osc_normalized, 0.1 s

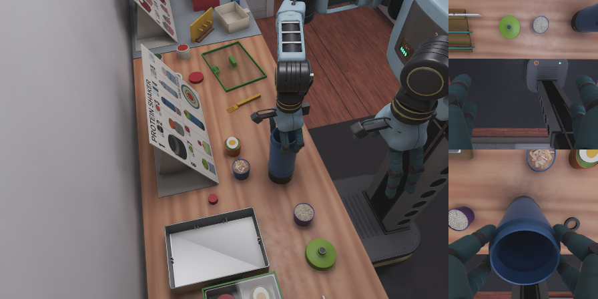R 461 44 175, 0 0 -100, 2 -100 0, 60, tips 19 -36 130, 19 40 131, -19 39 131, -19 -37 131. L 349 260 342, 0 0 -100, 0 -100 0, 112, tips 19 66 131, 19 -66 131, -19 -66 131, -19 66 131. Base. Camera 679 557 877, -6 -60 -80, -98 20 -8

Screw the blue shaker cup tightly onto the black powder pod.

[0.002, 0.001, 0.005, 0.000, 0.000, -0.327, 0.20, 0.000, 0.000, 0.000, 0.000, 0.000, 0.000, 0.000, 0.000, 0.000, 0.000, 0.000, 0.000, 0.000, 0.000, 0.000, 0.000, 0.000, 0.000, -1.00, 0.000, 0.000, 0.000, 0.000, 0.000, 0.000, 0.000, 0.000, 0.000, 0.000, 0.000, 0.000, 0.000, 0.000, 0.000]
